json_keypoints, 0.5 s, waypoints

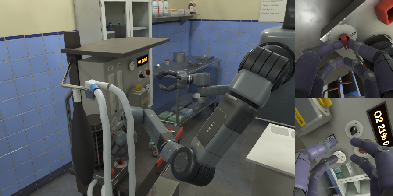R 750 -231 1172, 94 30 -15, 26 -37 89, 29, tips 22 -24 176, 22 24 176, -22 25 176, -22 -24 176. L 688 214 894, 35 5 -94, 41 89 20, 4, tips 24 15 176, 22 -9 175, -22 -6 175, -22 7 175. Camera -87 954 1605, 58 -73 -35, -79 -62 -2
{"right": {"points": [636.7, -267.7, 1189.3, 743.3, -222.2, 1149.8, 756.0, -240.5, 1193.7], "thumb": [22.1, -24.1, 176.3], "index": [22.1, 24.3, 176.1], "middle": [-22.1, 24.6, 176.2], "ring": [-22.1, -24.5, 175.6]}, "left": {"points": [646.3, 208.1, 1006.7, 693.0, 224.3, 896.7, 683.2, 202.9, 892.0], "thumb": [23.6, 14.7, 175.9], "index": [22.1, -8.5, 174.6], "middle": [-22.1, -6.2, 174.5], "ring": [-22.1, 6.6, 174.5]}}

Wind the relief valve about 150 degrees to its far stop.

{"right": {"points": [716.5, -253.7, 1216.1, 816.9, -197.4, 1173.9, 836.0, -227.9, 1207.8], "index": [22.1, 24.2, 176.1], "middle": [-22.1, 24.7, 176.2], "ring": [-22.1, -24.6, 175.7]}, "left": {"points": [649.9, 197.6, 1002.2, 688.0, 210.3, 888.7, 669.9, 203.5, 883.6], "thumb": [21.7, -8.4, 163.8], "index": [25.1, 20.5, 159.6], "middle": [-22.1, 21.9, 157.5], "ring": [-22.1, -21.5, 157.5]}}
